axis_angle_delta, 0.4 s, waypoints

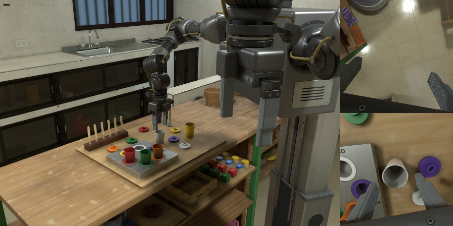R 291 -481 116, 0 0 -100, -79 -61 0, 61. L 381 424 490, 0 0 -100, 0 100 0, 110. Base. Camera 618 836 677, -26 -90 -35, -96 27 0

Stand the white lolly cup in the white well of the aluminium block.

right position: 0.2 0.0 -4.0; gripper: 4.2
left position: 0.0 0.0 0.0
base: 0.0 0.0 0.0
